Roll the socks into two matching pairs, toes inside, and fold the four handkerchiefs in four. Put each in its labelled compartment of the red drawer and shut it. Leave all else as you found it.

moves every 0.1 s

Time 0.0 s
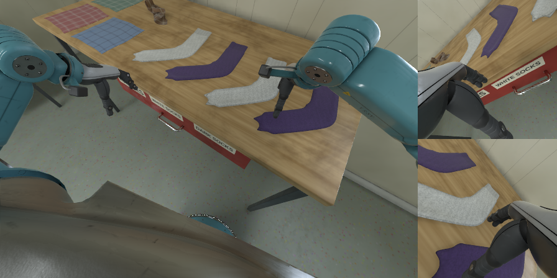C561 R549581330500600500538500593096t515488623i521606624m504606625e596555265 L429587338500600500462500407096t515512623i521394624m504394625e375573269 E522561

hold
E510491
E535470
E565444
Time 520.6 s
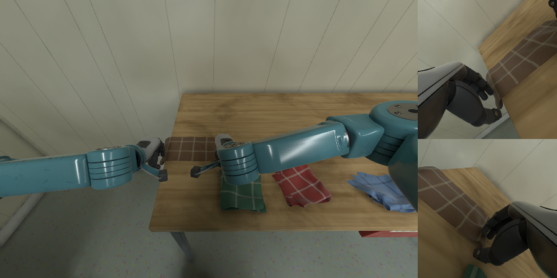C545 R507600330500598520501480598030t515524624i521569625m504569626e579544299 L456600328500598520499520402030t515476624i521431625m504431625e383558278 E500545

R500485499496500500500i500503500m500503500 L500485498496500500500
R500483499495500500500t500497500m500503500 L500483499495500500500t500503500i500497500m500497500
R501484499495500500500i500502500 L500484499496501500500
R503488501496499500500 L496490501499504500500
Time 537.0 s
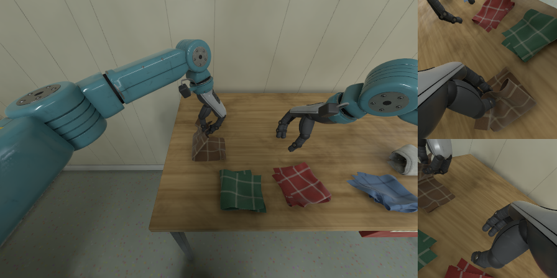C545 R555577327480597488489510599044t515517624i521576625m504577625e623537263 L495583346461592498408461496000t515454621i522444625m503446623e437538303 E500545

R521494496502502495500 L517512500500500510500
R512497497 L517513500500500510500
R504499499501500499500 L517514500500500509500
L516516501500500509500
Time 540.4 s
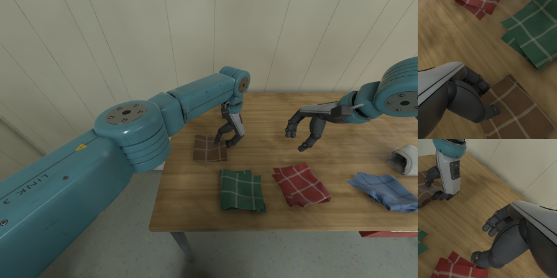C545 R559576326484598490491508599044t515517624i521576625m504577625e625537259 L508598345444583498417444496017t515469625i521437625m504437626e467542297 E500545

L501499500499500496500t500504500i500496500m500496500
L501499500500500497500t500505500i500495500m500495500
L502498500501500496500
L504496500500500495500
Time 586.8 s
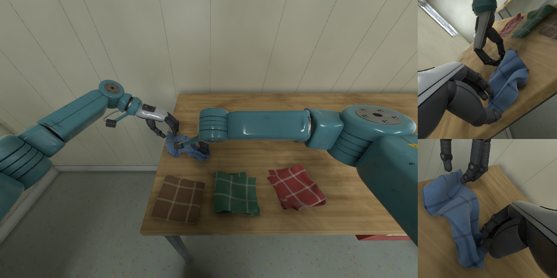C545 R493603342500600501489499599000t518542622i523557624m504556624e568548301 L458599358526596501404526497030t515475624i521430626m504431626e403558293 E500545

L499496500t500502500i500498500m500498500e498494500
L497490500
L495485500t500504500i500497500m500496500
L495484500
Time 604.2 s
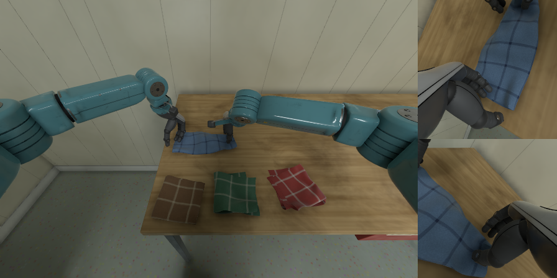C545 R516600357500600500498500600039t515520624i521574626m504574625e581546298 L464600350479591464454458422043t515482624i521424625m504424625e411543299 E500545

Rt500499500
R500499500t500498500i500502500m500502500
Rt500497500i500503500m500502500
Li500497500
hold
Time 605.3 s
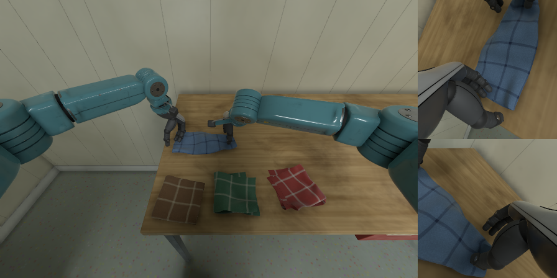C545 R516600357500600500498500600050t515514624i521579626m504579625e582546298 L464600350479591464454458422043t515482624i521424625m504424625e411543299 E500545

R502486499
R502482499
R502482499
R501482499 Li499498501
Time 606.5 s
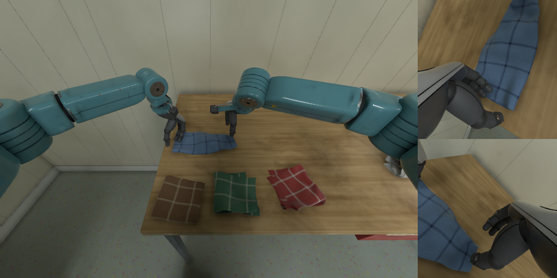C545 R517589355500600496497504600049t515515624i521579626m504579625e583540298 L464600350479591464454458422043t515482624i521424626m504424625e411543299 E500545

R501508490487498499500t500501500 Li500497500
R501509488486498499500
R501509488485498499500t500505500i500497500m500498500
R501509488485498499500t500502500i500498500
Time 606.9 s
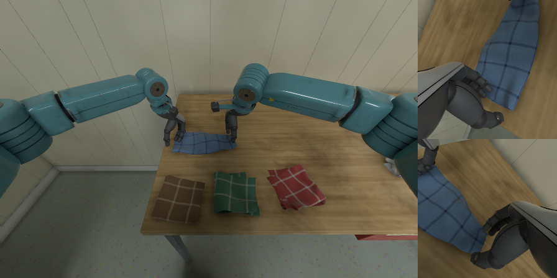C545 R518593349502597475494525597045t515517624i521577626m504578625e581541298 L464600350479591464454458422043t515482624i521424625m504424625e410543299 E500545

R500508490487498500500t500505500i500496500
R500508491489499500500t500499500i500500499
R501508493t500499500i500501500
R501509494498500499500
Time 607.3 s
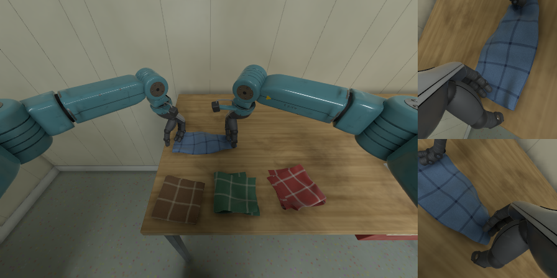C545 R518596345503593463493537593044t515518624i521576625m504577625e579542299 L464600350479591464454458422043t515482624i521424625m504424625e411543299 E500545

R500509495
R500509496
R500508496
R500508495
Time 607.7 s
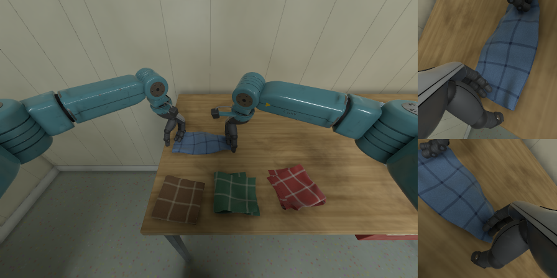C545 R518599343503593463493537593044t515517624i521577626m504577625e580544299 L464600350479591464454458422043t515482624i521424625m504424625e410543299 E500545

R500506494
R500503493
R500502492 L500501498
R499502491 L500501496
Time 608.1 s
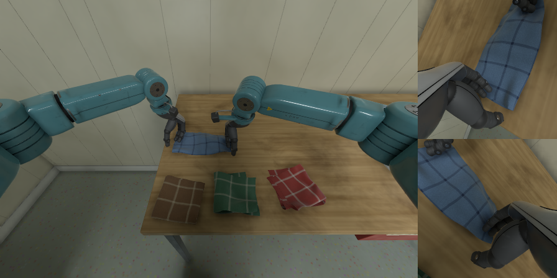C545 R517600340503593464493537593044t515517624i521576626m504577625e581545298 L464600350479591464454458422043t515482624i521423625m504424625e410543299 E500545

R499502491 L499501494499500500500
R500502491 L499501494
R500502491 L499501494i501499500
R500502491i500500499 L500502494
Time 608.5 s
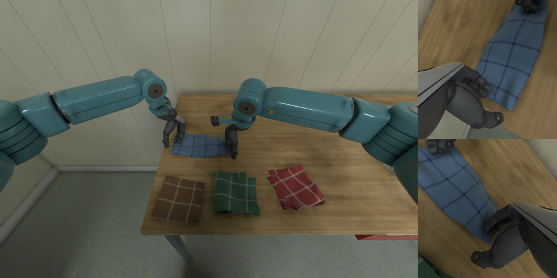C545 R517600337503593464493536593044t515517624i521576626m504576625e583545298 L464600347479591464454458422044t515482624i521423625m504424625e409543298 E500545

R500502491 L500502494i501500500
R499502492 L499501494e496496499
R499501492i500501500 L499501494m500499500
R499501491i500501501 L499501494
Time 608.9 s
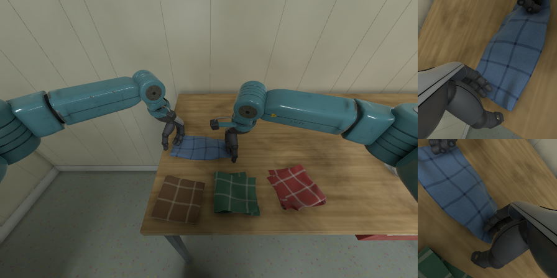C545 R517600333503593463493537593044t515517624i521576625m504576625e584545297 L463600345479591464454458422043t515482624i522423625m504424625e407542297 E500545

R500501491m501500500 L500501494i499500501
R500501492i500501501 L499501494
R500502492 L499501494
R499502491 L499501494
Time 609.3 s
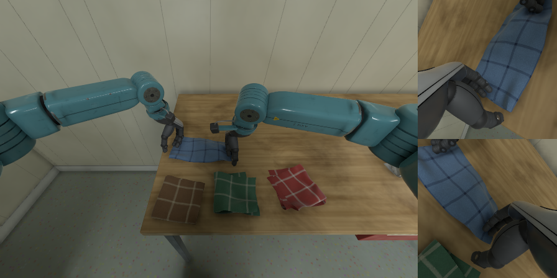C545 R517600330503593464493537593044t515517624i521576625m505576625e585545297 L463600343479591464454458422043t515482624i521424626m504424625e405542297 E500545

R499502491 L499501494i500499500
R500502491 L499501494
R500502492 L500501494
R500502492 L500501495
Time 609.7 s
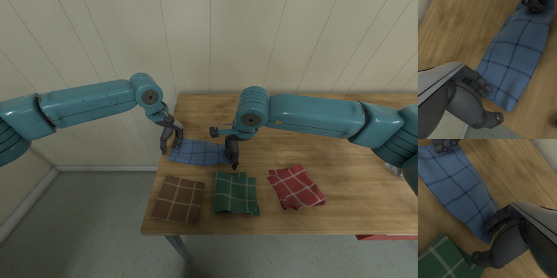C545 R516600326503593464493537593044t515517624i521576625m505576625e586545296 L463600340479591464454458422043t515482624i521424626m504424625e403542296 E500545

R500502495 L499501497i500499499
hold
hold
hold
R498502499 L498501499i501500500
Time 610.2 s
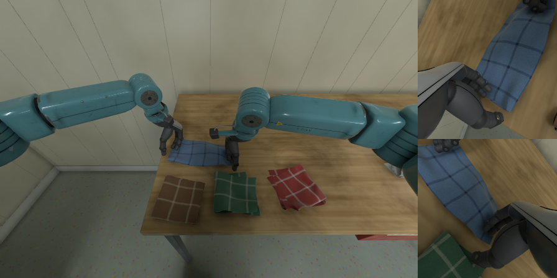C545 R516600325503593464493537593044t515517624i521576625m505576625e587545296 L463600340479591464454458422043t515482624i521424625m504424625e403542296 E500545

R495502499i500502500 L496501498
R494502499i500502500 L494501497
R494502500 L494501497i500500501
R495501500 L494501498
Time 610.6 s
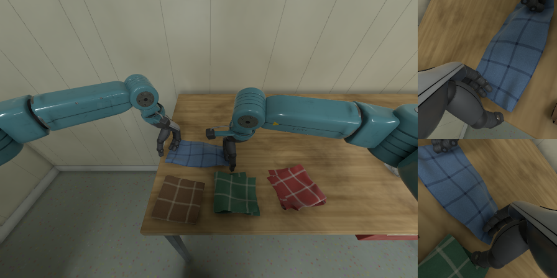C545 R514600325503593463493537593043t515517624i521575625m505576625e585545297 L461600338479591464454458422043t515482624i522424625m504424625e401542295 E500545

R495501499 L494501498
R494501499i501503500 L494501497
R494502500 L494501497i499499500
R494502500 L494501497
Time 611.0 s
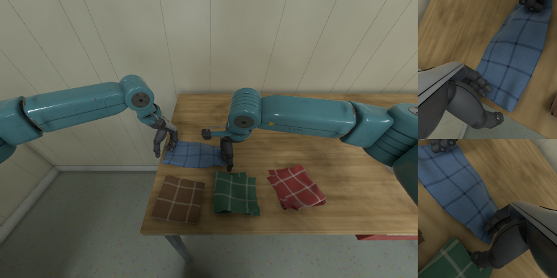C545 R512600325503593463493537593043t515517624i521576625m505576625e583545298 L458600337479591464454458422043t515482624i521425625m504424625e399542293 E500545

R494501500 L494501497i499498500
R494501500m499500500 L494501498
R495501500 L494501498
R495501500i500503501 L494501497i500499500
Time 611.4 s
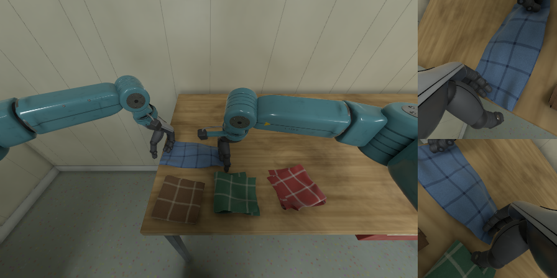C545 R510600325503593463493537593044t515517624i521576625m504576625e581545298 L456600336479591464454458422043t515482624i521424625m504424625e396542292 E500545

R495499500 L495499497
R496488500 L497487499
R498477500499499501500 L499475500501501500500
R499477500499499505500i500499500 L499477500504504497500
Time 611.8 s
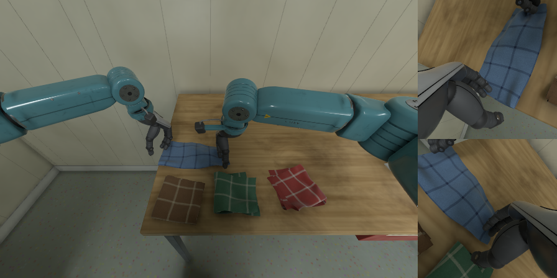C545 R509594325502593463492537592045t515517624i521579626m504576625e580543299 L455593336479591465453459422044t515482624i521423625m504424625e395540291 E500545

R500484501499499509500 L498487499506507494500i500501500
R498489502498498513500i500498499 L496494499508509492500
R496491504498498515500 L493496499509510492500
R493492505498498516500i500499500 L490496500510510491500e478502481
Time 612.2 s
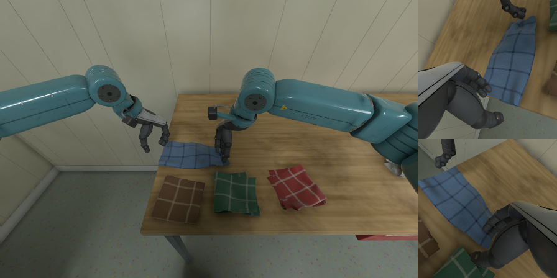C545 R507589326485591460483537591044t515517624i521576625m504576625e586544296 L453590336486597479438475425043t515482624i521424625m504424625e388540286 E500545

R490494505498498516500 L488497500510511491500
R488495507498498516500 L485498500510511491500
R487497507498498515500 L484499501509511491500
R485498508498498515500 L482499502509510491500
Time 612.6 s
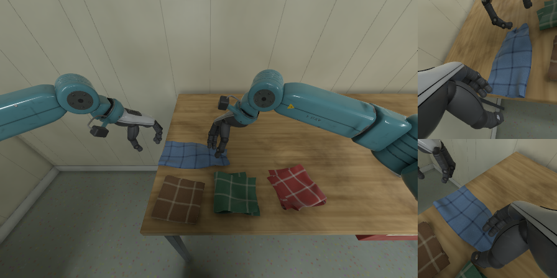C545 R501587328467584457471534589044t515517624i521576626m504576625e589549295 L447590337497600495425494434043t515482624i521424625m504424625e378542276 E500545

R484499508498498514500 L482499501508509492500
R484500508498499512500 L482499501507508493500
R486501506499499510500 L485500502506507494500
R491501504500499506500 L491501501504504496500
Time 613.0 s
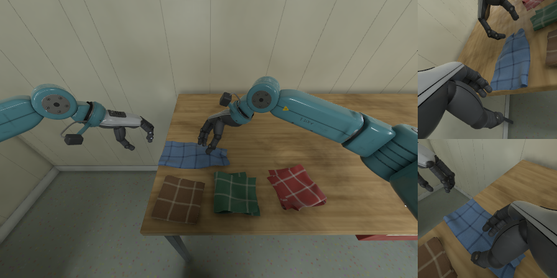C545 R494586331455577454464531588044t515517624i521576626m504576625e587554294 L440589338507600505418508443043t515482624i521424625m504424625e372545268 E500545

hold
L499500500
hold
L500500500500500500500
R501500500502502497500 L500502500501502498500
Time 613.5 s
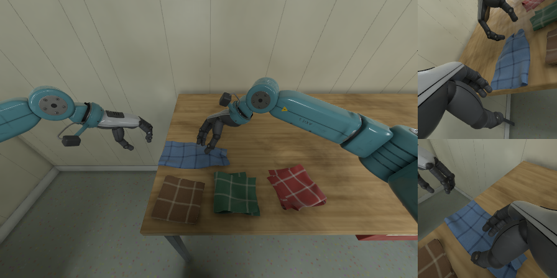C545 R494586331454576455464530588044t515517624i521576626m504576625e587555294 L440589338507600505418509444043t515482624i521424625m504424625e372545267 E500545

R502499501505503494500i500499500 L499504500502503496500
R503499502507504492500t500501500m500499500 L497505501502504494500
R504500502507504490500t500500501m501500500 L497506501502505493500
R505501502508505489500t500504500i500497500m500499500 L497506501503506492500
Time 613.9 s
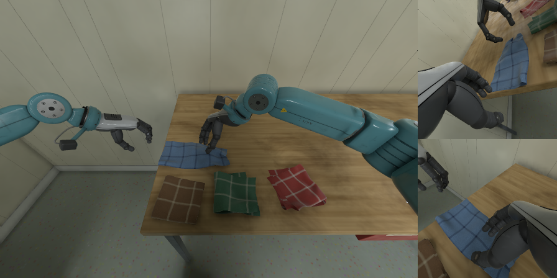C545 R495586333461585464472526592043t515518624i521575626m504576625e587551295 L440591338516599507416517449043t515482624i521424625m504424625e371547265 E500545

R506502502509505488500t500502500i500499500m500498500 L496506501504506492500
R508502502509505488500t500505499i500497499 L496506501504506492500
R509503502509505488500t500501500i500499500 L497507501504506492500
R510505502510505487500i500501500 L497508501504506491500
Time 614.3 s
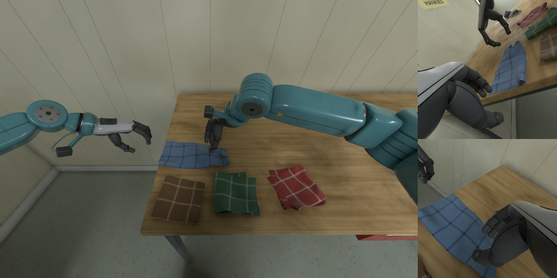C545 R499588334474594478483518597037t515521624i521572625m504574625e585547296 L439594339528595511414530458043t515482624i521424625m504424625e370551263 E500545

R510506502510506487500i500501500 L496508501503506491500
R510507502509506488500m500499500 L496508501503507491500
R510508502509505488500m501500500 L497508501504507491500
R510509502509504489500t500504499i500498500m500499500 L497508501504507491500
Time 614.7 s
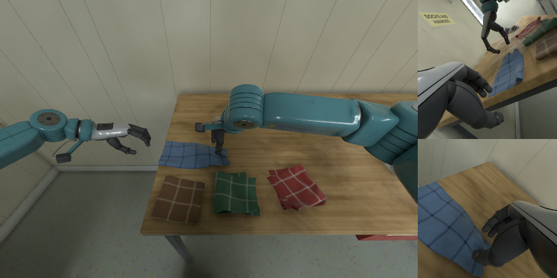C545 R504591335491599493493506600038t515521624i521573625m504573625e582544298 L438597339542590512416544468043t515482624i521424625m504424625e371557263 E500545

R510510502508504490500t500501500i500499500 L496508501504506491500
R511517501504503494500t500504500i500499500 L497507501504506492500
R510522500t500499500 L498507501503506492500
R507519500 L497507501503506493500
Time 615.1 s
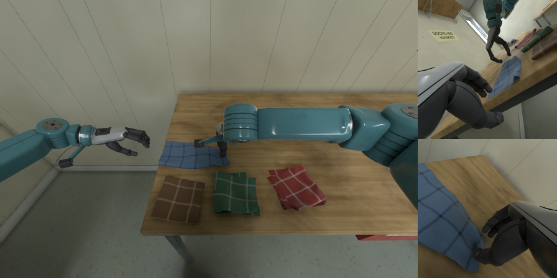C545 R509598336500600501498499600034t515524624i521572625m504573625e582546298 L437600339554583512420556479043t515482624i521424625m504424625e374563264 E500545

R502511500 L497507501503505493500
R500506500 L498506501502505494500
R500506500 L498505500502504495500e509513505
R500506500 L499503500501502497500
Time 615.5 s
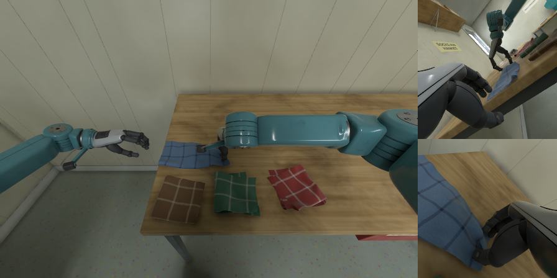C545 R509602336500600500498500600036t515522624i521572625m504573625e582548297 L436602340563577511424564487043t515482624i521424625m504424625e378568266 E500545

R500505500
R500503500 L500500500500500500500
Rt500497500i500503500m500502500
R500502501t500496500
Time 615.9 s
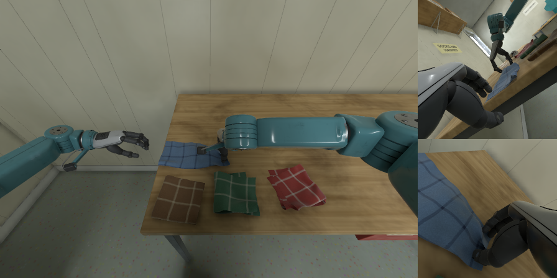C545 R509603336500600500498500600036t515521624i521573625m504573625e582548297 L436602340564576511425564487043t515482624i521424625m504424625e378569266 E500545

R500502502t500495500i500504500m500503500
R500502502t500494500i500504500m500503500
R500502503t500494501i500504501m500503501
R500501503t501492501i500506501m500505501
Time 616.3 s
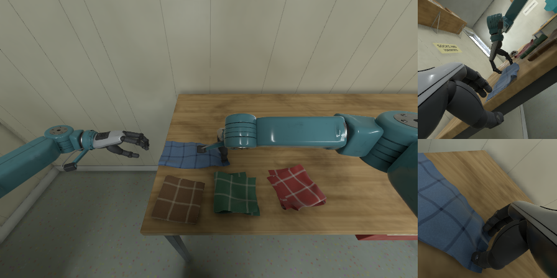C545 R509603337500600500498500600045t515517624i521577625m504576625e582548297 L436602340564576511425564487043t515482624i521424625m504424625e378569266 E500545

R500501503m500505500
R500502503t501492500i500507500m500508500
R500502502
R500502502t500493500i500507499m500508500
